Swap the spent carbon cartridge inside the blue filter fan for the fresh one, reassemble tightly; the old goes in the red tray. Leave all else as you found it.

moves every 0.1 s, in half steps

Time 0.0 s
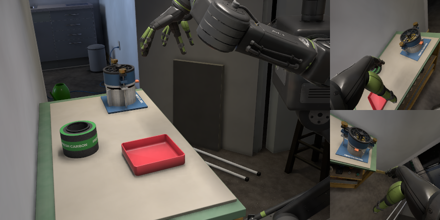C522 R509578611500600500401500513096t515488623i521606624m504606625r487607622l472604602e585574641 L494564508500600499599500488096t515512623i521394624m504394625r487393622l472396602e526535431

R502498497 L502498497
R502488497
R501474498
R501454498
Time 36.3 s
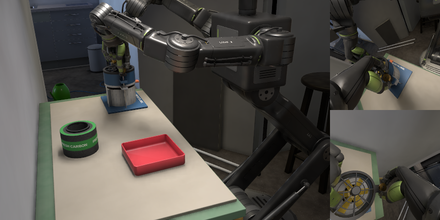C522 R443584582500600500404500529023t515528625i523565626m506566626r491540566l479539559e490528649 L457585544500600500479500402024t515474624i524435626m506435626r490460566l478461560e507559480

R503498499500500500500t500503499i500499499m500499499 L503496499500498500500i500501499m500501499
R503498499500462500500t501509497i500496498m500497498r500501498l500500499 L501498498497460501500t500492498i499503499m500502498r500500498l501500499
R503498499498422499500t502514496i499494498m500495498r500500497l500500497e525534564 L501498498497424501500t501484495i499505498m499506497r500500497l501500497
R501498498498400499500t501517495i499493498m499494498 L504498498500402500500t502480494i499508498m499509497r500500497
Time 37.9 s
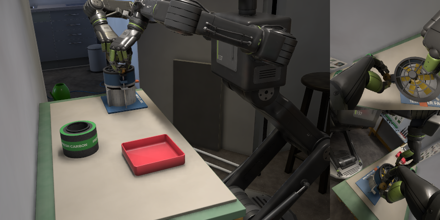C522 R443585582499600499566500425017t516531624i524564625m506563624r490541557l478541551e481549648 L456585544499600500569501572018t516470624i524437625m506437625r490458556l478459551e509536490

R503498495501392498500t500513496i499492498m500494498r500501500e456496397 L506496494499392497500t500487496i499507497m500507497r500499500e483508599
R504496493501418498500t500504499i500497499m500498499 L508498495499418497500t500495499i500502499m500502499r499500500e490508576
R505496496501450498500t500499500i500501500m500501500r500499500 L508498495499450497500t500501500i500498500m500498500r500501500e498496550
R505498496503490499500t500497500i500503500m500503500r500499500 L506496497499488497500t500502500i500496501m500496501e503490518
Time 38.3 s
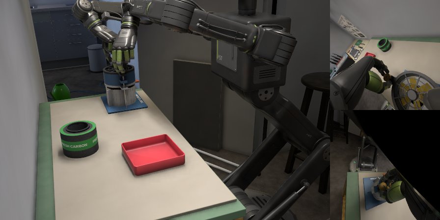C522 R443585582500600499594500466021t516529624i524566625m506565624r490541557l478542551e475548633 L456585543499600500526500597022t516473624i524436625m506436624r490459556l478459551e507537505

R504498498503526499500t500497500i500504500m500504500 L505496499498524499500t500503499i500495500m500495500
R504498500502566501500m500502500 L505498499500566500500i500496500m500496500
R504496500502594501500t500498500i500501500m500501500r500500501l500500501e532502584 L504498500500596500500t500501500
R504496500500608500500t499498500m500501500r500500503 L504496500500608500500r500500503l500500502e520494407
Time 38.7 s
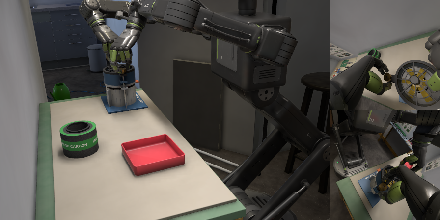C522 R443585582500600500564501423027t516526624i524569625m506567624r490541557l478541552e478548643 L456585543500600500571500570029t516476624i524432625m506431625r490459556l478459551e509534495

R504496500500614500500t499498500r500499503l501497503 L504496500500612500500t499500500i500499500r500501503l500501503
R504496500500614500500i499501500m500502500l501498503e558494587 L504496500502612501500t499500500m500499500r500501507l501502506e523520402
R503496499500612500500m500501501r500500504 L503498499502610501500
R504496498499602502500t500499500r500500504l500500502e550480553 L502498497502602501500l500500503
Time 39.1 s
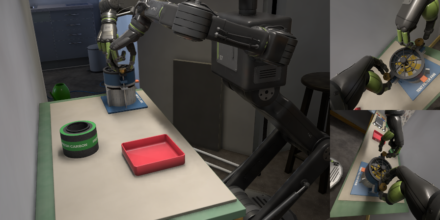C522 R443585582500600500487500401029t515525624i523570625m506569625r491540562l479539555e490547661 L457585544500600499600500495030t515476624i524431625m506430625r491460564l479461557e514538475

R503498499499594502500r500500504 L501500498502594501500r500500502l500500502
R503496499500590500500l500500502 L501498498502588501500l500500502
R503496499500590500500m500501500r500500502e518470506 L499498497500588500500r500500502
R503496499500592500500l500500502 L499500497500588500500i500499500
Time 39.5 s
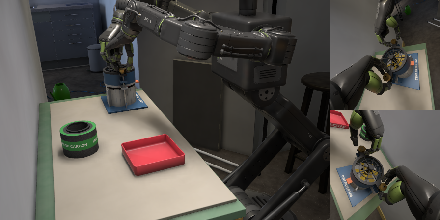C522 R443584582500600500428500430030t515524624i523570625m506570625r491540565l479539557e497542666 L457585544501600499576499434030t515476624i524431625m506430625r491460566l479461559e516548465

R501496498500592500500 L501500498501590503500
R501498498502592501500l500500502 L501500498501592503500
R501496498502598501500 L501498498499598502500
R503496499502606501500m500499500 L503500499499604502500
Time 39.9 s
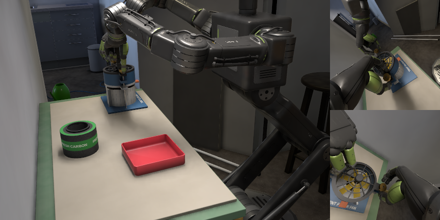C522 R443584582500600500400500493030t515524624i523570625m506570625r491540565l478539559e494533659 L456585544500600499515499401031t515476624i524430625m506430625r491460566l479461559e511558470

R503498499502592501500t500503500i500496500m500495500 L504500500500592500500t500496500i500504500m501504500
R504498498502564501500e481468442 L504498500500564500500
R505498499500526500500t500503501i500496500m500495500 L503496499501526503500m500504500
R505496499500490500500t500498500i500496500m501496500 L503496499499488502500t500502500i500504500m500504500
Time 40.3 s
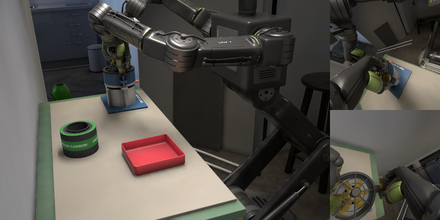C522 R443584582499600500404500529023t515527624i523565625m506564625r491540565l478539559e490527648 L456585544500600500479500402024t515473624i524434625m506435625r491460566l479461559e506559482

R503498499500450500500t500499500i500501500m501500500 L502498497497448501500
R501498498499414497500t500507498i500498499m500497498 L501498498500414500500t499500500i500499500m500499500e531490428
R501498498499398497500t501515496i499494498m499494497r500500497l501500497 L502498497502398501500t500491499i499501500m500503499r500499499l500500499
R503496499499400502500t502521494i499490497m499490496e527548560 L504496498502400501500t501482496i499506498m499507497r500500497l500500497
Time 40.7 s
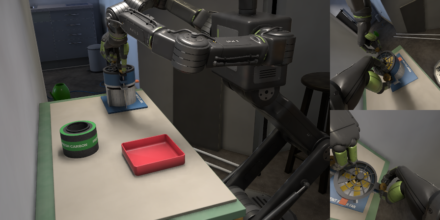C522 R443585582501600500405501469019t516529623i523564625m506562624r491540564l479539558e494535660 L456585544500600499540499408021t515471624i524436625m507435625r491460565l478461559e512557469

R503496499497404501500r500500497 L504498498502406501500t502479493i499509497m499510496l501500497
R501498498498408499500t501517495i499490497r500500497l501500498 L503496499501410498500t502482494m499511496r500500497
R502498497497410501500t500517495l500500498 L503496499501410498500t502482494i498508498m500512496r500500497l501499498
R502496497499410502500r499500497l500500498 L504496498500410500500l500500498
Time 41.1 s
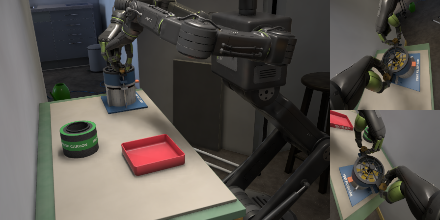C522 R443584582500600500445500416017t516530624i524564625m506562624r491540560l479539555e496543666 L456585544500600499588499453018t515469624i524437625m506435625r491460561l479460555e516547466

R504498498499408502500r499500497l500500498 L504496498502408501500r499500497l500500498
R504498498500402500500 L504498498501404498500i499509497m499513495l500500498
R504498498500396500500r500501498l500501498 L505498496501396498500r500499497l500499498
R504498498497390501500e444506430 L505498496501390498500
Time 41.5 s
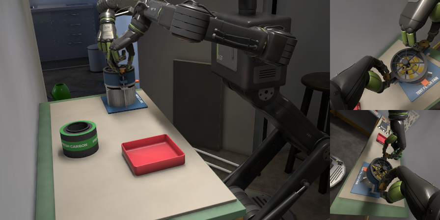C522 R443585582500600500515500401017t516530624i524564625m506562624r490540558l479540552e488548660 L456585544500600500597500524018t515469624i524437625m506436625r490460558l479460553e513539476

R504498498497388501500 L505498496499386497500
R504498498499386502500r500501499l500501499 L505498496499386497500m500511495r500499498l500499499
R502498497500386500500e452500397 L505498496498388499500
R503498495500398500500t500511497i499494499m500495498 L505498496498400499500t500489497i499506499m500506498r500499500
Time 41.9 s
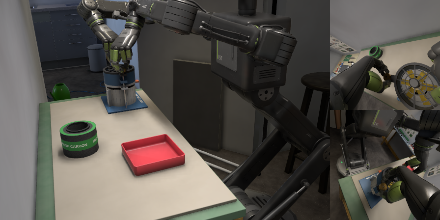C522 R443585582500600499583499445017t515530624i524564625m506562624r490541557l478541551e477549641 L456585543500600500548500588018t516470624i524437625m506437625r490459556l478459551e508537497

R503498495502426501500t500502500i500499500m500499500l500499500 L505498496498426499500t500498500i500501500m500501500r500501501l500501501e494504569
R504498498502458501500t500498500i500502500m500502500r500499501l500499501 L505498496500456500500t500501500i500498500m500498500e502492543
R504498498502482501500t500496500i500504500m500504500 Lt500503500i500496500m500496500
L504498498500496500500t499503499i500496500m500495500
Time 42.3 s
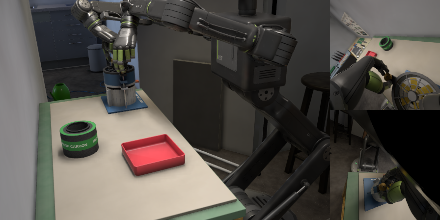C522 R443585581501600499595499470024t516527624i524567625m506565625r490540557l478540552e474548631 L457584543500600500522500598024t517473624i524434625m506434625r491460558l478460552e507536507

Li500497500
Rt500499500m500503500r500500502l501500502
Rt500499500l501500503
Rt499498500i500501500m500503500r500501504l501499503 Lt500500501m500499500r500500502l501501502
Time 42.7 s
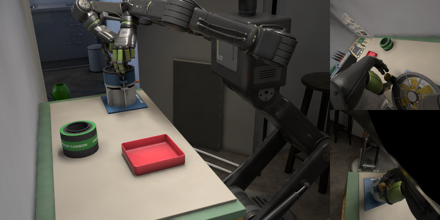C522 R443585582500600500595499470028t516525624i524568625m506568625r490540560l479540554e474548631 L456584543500600499521501598028t516475623i524432625m506431625r491460558l478460553e507537507

R503496499502512501500r500499504l500500502 L504498498502514501500t499501501i499499500r499499505l501501504
R503496499502530501500l500500502 L504498498502530501500l500501503
R503498499499560502500r500499503l500500502e517498554 L504496498500560500500r500500503
R503498502499592502500 L504498500500592500500r500500502l500500502
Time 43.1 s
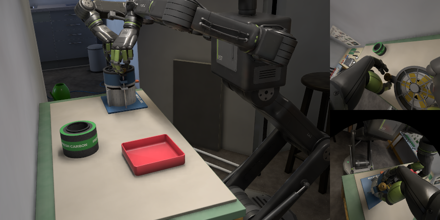C522 R443585582500600500581500441030t515524624i524569625m506570625r490539564l478540557e476548637 L456585543500600500552500585030t515476624i523431625m506431625r490459563l478461556e508535501

R505496503500608500500l500500502 L504496500499608502500r500500502e518492406
R504496500500612500500r500501501 L504498500501612503500r500500502
R503496499500612500500e556494586 L503496499502610501500r500500502l501500502e523516402
R503496499500614500500r500501501l501499501 L502498497500610500500
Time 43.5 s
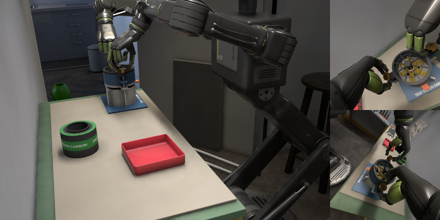C522 R443585582500600501511500401030t515524624i524569625m506570625r490540565l478540559e486548657 L457585543500600499598500519030t515476624i523431625m506431625r490459565l479461559e513536480

R503496499499606502500e553480557 L501498498500604500500r500501501
R503498499499596502500 L501500498502594501500
R503496499500590500500 L501498498502590501500
R503496499500590500500e520472509 L499498497502588501500e506544471
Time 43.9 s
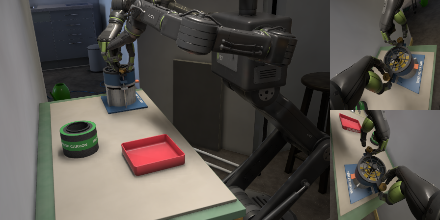C522 R443584582500600500444500417030t515524624i524569625m506570625r490540566l479539559e495544666 L457585544500600499587500451030t515476624i523431625m506431625r490460566l479461559e516545467

R501498498502590501500 L499500497502588501500
R501496498502592501500 L501498498500592500500
R503496499500594500500 L501498498499592502500
R503496499500598500500 L500500500501596503500
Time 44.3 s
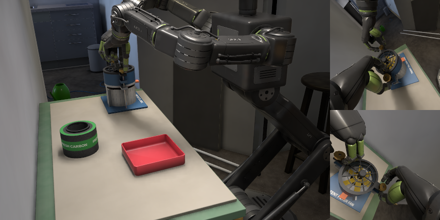C522 R443584582500600500404500471030t515524624i524569625m506570625r490540566l479539559e496536663 L456585544500600499537499407030t515476624i523431625m506431625r490460566l479461559e513555467

R503498499502604501500 L503500499499604502500
R504498498502596501500t500504500i499496500m501496500 L504500500500598500500t500495500i500504500m501505500
R504498498502570501500e478464436 L504498500502570501500
R504498498500534500500i500496500 L503498499501532503500t500495500i500504500m500505500
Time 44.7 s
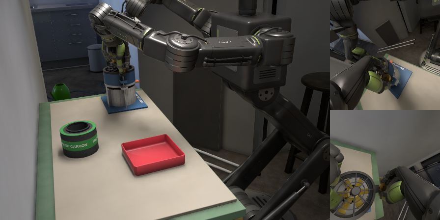C522 R443584582500600500404500530024t515527624i523566625m507566625r490540566l479539559e490527649 L456585544500600501479501402024t515473625i523434625m507435625r490460566l479461559e507559481

R504496498500496500500t500503500i500496500m500496500 L504496498499496502500t500501500i500504500m500504500
R503496499500464500500t500498500 L503498499497462501500t500495499i500501500m500502499
R502498501500436500500t501504499i500498499m500499499 L501498498498436499500t501488497i500502499m500504498r500499498l500500498
R503498499500420500500t501511498i499497499m500498499r500500497l500500498e523540563 L502498497500420500500t501482495i499505498m499506497r500500497e529490438
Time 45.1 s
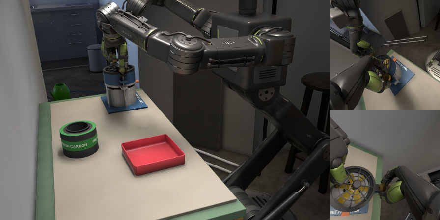C522 R443584582500600500400500498021t515528624i524563625m507564624r490540566l479539559e492531654 L456585544501600499511499401020t516471624i524436625m507436625r490460565l479461558e509559475

R501498498500416500500t501515496i499494498m499495498 L501496498502416501500t501485495r500500497l501500497
R501498498498414499500r500500497l501500497 L503496499502416501500t500486496i499506498m500508497r500500497
R500498500498416499500t501513497i499491498m500493498r500500497 L503498499500416500500r500500497l501499498
R500498500497424501500t501507499i499495499m500496499r500500499l500500499e509528524 L503498499501424498500t500493498i500504499m500505498r500500499l500500499e518456485
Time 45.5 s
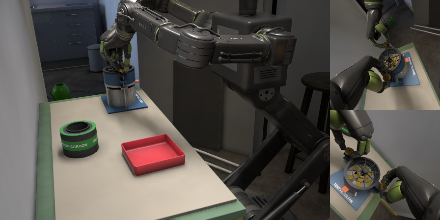C522 R443584582500600500420500440018t515530624i524563625m506563624r491540562l480539556e496540665 L456585544500600499567499426019t516470624i523437624m506436625r490460561l479460555e515553466

R501498498497442501500t500501500i499500500m501500500r500500501l499500501 L503496499503442499500t500499500i499500500m499500500r500500501l500500501
R503498499499470502500t500498500i500503500m500503500 L504496498502472501500t500502500i500498500m499498500r500500502
R503498499500506500500t500497500i500504500m500505500 L504498498500506500500t500503500i500496500m500496500
R503498499500538500500 L501498498500536500500
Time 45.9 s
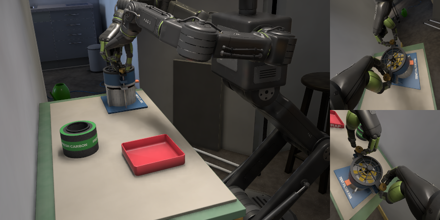C522 R443584582500600499427499431025t515527624i524567625m506567624r491540563l478539557e497542666 L457585544500600499575500434025t516473624i523434625m506433625r490460563l479461557e516549465

R502498497503564499500i500503500r500500501 L501498498500562500500m500497500
R502496497503580499500t500499500r500500502l501500501e490460471 L503500499500578500500t500502500i500499500m500498500r500500502l500500502
R504496498502584501500t500498500m500501501l501500502 L503498499500584500500i500498500
R503496499501584503500i500501500r499500502 L503498499500586500500r500500502
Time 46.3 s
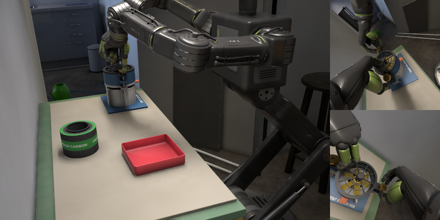C522 R443584582500600500402500482029t515525624i524569625m506569625r491540565l479539559e495535661 L456585544500600499527499404029t516475624i524431625m506430625r490460565l479461558e512557469

R503496499499586502500m500501500l500500501e478452436 L503498499502586501500i500499501l500500501
R504498498500576500500t500505500i500495500m500495500 L504500500501576503500t499496500i500503501m501505500r500500501
R504496498502558501500t500505500i500495500 L505498499499556502500
Rt500505500i500495500m500495500 L504496498499528502500i500506500m500505500l500500501
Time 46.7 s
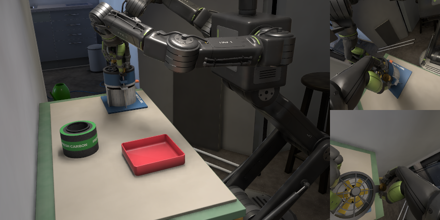C522 R443584582499600500405499530023t515527625i524565625m506565625r490540566l479539559e490527648 L457585544500600500479500402024t515473624i524434626m507435625r490460566l479461559e507559480

R503498499500494500500t500502500i500499500m500500499 L503496499500496500500t500499500i500501500m499500500e502492497
R503498499498460499500t501507498i500498499m500499499r500500499l500501499 L503498499500460500500t501495499i500502499m500502499r500500499l500500499
R503498499498424499500t501513496i499495498m500496498r500500497l501500497 L501498498499424502500t501494499i500502499r500500497l501500497
R501498498500404500500t501515496i499494498m500494498l501500497e527550572 L501498498500404500500
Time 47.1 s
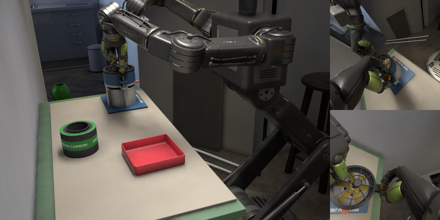C522 R443584582500600500400500493020t515529624i524564625m506564624r490540564l479539557e492531655 L456585544500600499516499401021t515471624i524436625m506435625r490460564l479461558e510558474

R501498498500402500500t501513496r500500497l501501497 L503496499500402500500t500493498i500503499m500504499r500500497l501500497
R501498498498404499500t501514496i499492498m500494498r500500497l501501497 L504498498501404498500t500491498i499504499m500506498r500500497e531454460
R501498498497406501500 L504498498503408499500t501490497i499505499r500500497l500500498
R501498498497410501500r500501497l500500498 L504498498503412499500t501488497i499506499m499507498r500500497l500500498
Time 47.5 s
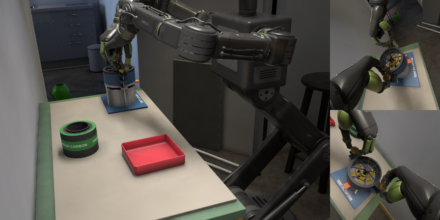C522 R443584582500600500428500430019t515530624i524564625m507563624r490540560l479540554e496541665 L457585544500600499576500435019t515470624i524437625m507435625r491460560l479461555e516549465

R501498498499408502500e484540500 L504498498500410500500t501487496i499507498m499508497r500500497l500499498
R502498497499406502500r500501497l500500498e469550486 L504498498501406498500l500499498
R503498499499402502500e457548470 L504498498501400498500r499499498l500499498
R503498499500398500500 L504498498501396498500
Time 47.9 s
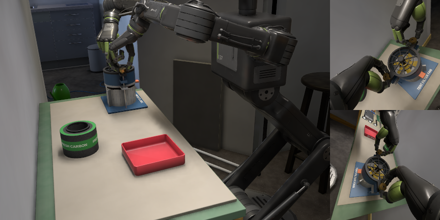C522 R443584582500600500490500400019t515530624i524564625m507563624r490541557l479540552e491550663 L456585544500600500600500499019t516469624i524436625m506435625r490460558l479459552e515538471

R504498498500394500500r500501499l500501499 L505498496498396499500
R503498495500392500500 L505498496498394499500r500498499l500499499
R502498497497410501500e457502431 L505498496499410497500
R504496498499440502500m499494498r499501499l500501499 L506496497499438497500
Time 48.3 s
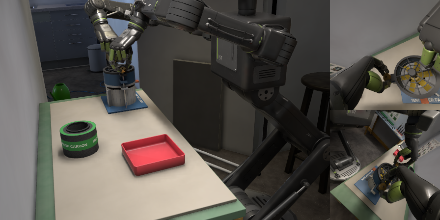C522 R443584582500600499556499417019t515530624i524564625m507563624r490542557l478541551e481552649 L456584544500600500578500563019t517470624i524436625m506436625r490458556l478458551e511533489

R504494498502466501500 L506494497498466499500
R504494498 L506494497500486500500
R504494498 Lt498488496r500499499
L506496497
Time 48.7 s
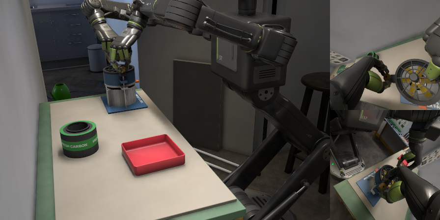C522 R443584582500600500564500423019t515530624i524564625m506563625r489542556l478542551e479552645 L456584543499600500571501571019t517470624i524436625m506436625r490457556l478458551e510533493

hold
hold
R504484498t501516495i499491497m500493497r500501500 L506484497t498485496i499508498m500508497
R504470498t501519494i498490497m500492497 L505470496501502498500t498483494i499509497m500509496e507484504
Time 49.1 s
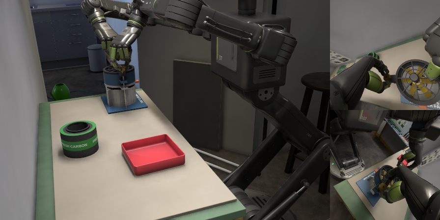C522 R443582582500600500564500423018t515530624i524564625m506563624r490543556l478542551e479551645 L456582543499600500571501571018t516470624i524437625m506436625r490457556l478458551e510533493

R501460494500504500500t501520494i498489497m500491497 L504462493501510498500t499481494i498510497m500511496
R498460487500510500500 L504464489501520498500
R484470468500516500500m500491496 L500476472500526500500
R472486446500520500500 L497492454500530500500
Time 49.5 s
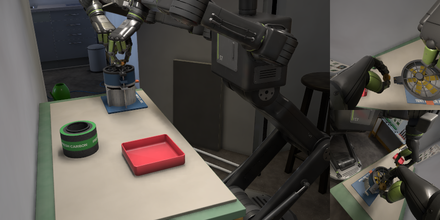C522 R440575577500600500557499418018t515530624i523564625m506563625r490543556l478542551e478548642 L456576539499600499580501560018t513470624i523438625m507436625r490457556l478458551e513529488

R460500425500522500500e482490440 L494510443500534500500
R455508415500526500500e481490430 L494526439500536500500
R455512415501526503500 L495534441500538500500
R460518423501526503500 L496536444502538501500t503481494i499508498
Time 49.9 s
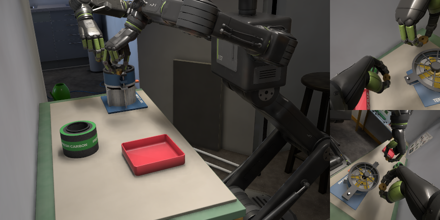C522 R430578560500600500541500409018t515530624i523564625m506563624r490543556l478542551e474547627 L455582526500600500594500535018t513470624i523438625m507436625r490457556l478458551e517534471

R468538437499524502500 L497540447502538501500
R476560451499524502500 L497542447500538500500e532536433
R484580468499526502500 L497542447500538500500
R492592482499528502500e495540520 L496542449500538500500
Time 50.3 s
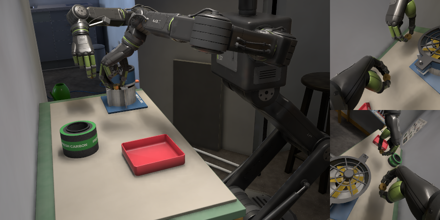C522 R425592550500600500523500403018t515530624i523564625m506563624r490543556l478542551e472552621 L453592515500600500600500508018t514470624i524438625m507436625r490457556l478458551e524543457

R498598492499528502500e501538533 L496542451500538500500
R501598498500526500500e502540529 L497544450500538500500
R503586502498522499500e502538524 L496546449500536500500
R503570502497518501500e500528516 L496548451500536500500
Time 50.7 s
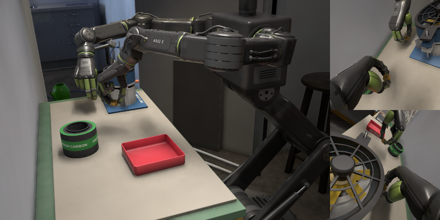C522 R425612550500600499505499400018t515530624i523564625m506563624r490543556l478542551e472560628 L452602504501600500598499480018t514470624i524438625m507436625r490457556l478458551e531552447

R503550499499510502500e500522507 L496548456501538503500t504481494m499512495
R503538499 L497548461501536503500
R502524501 L498544471499530502500
R503516502 L499538486500522500500
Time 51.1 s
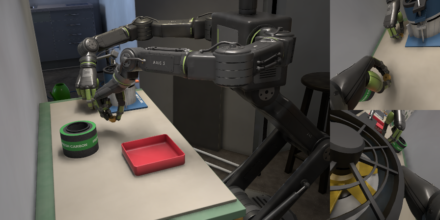C522 R425620549500600499503499400018t515530624i523564625m506563624r490543556l478542551e472564629 L451613497501600500590499457018t516470624i524438625m506437625r490457556l478458551e535560443

L500536496500512500500
L503534499
L503528499
R502500501 L502518501t500480494m499510496
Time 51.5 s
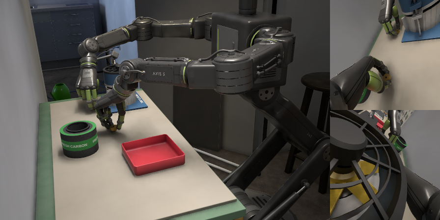C522 R425620549500600499503499400018t515530624i523564625m506563624r490543556l478542551e472565629 L451620496501600500589499454018t516470624i524438625m506437625r490457556l478458551e535564442

hold
L502500501
hold
hold
Rt501510497i499495498m500495498 Lt500490497i499504498m500505498
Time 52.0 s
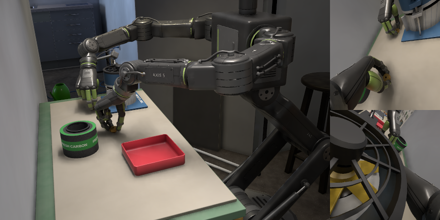C522 R425620550500600499503499400018t515530624i523564625m506563624r490543556l478542551e472565629 L451621496501600500589500454018t516470624i524438625m505436625r490457556l478458551e535564443

Rt500501500i500499500m500499500 Lt501500500i500501500m500501500
R502498501t500498500i500502500m500502500 Lt500502500i500498500m500498500
Rt500496500i500504500m500504500 Lt500504500i500496500m500496500
Rt500493500i500508500m500508500r500499502l500499501 Lt500507500i500491500m500492500r500501502l500501501
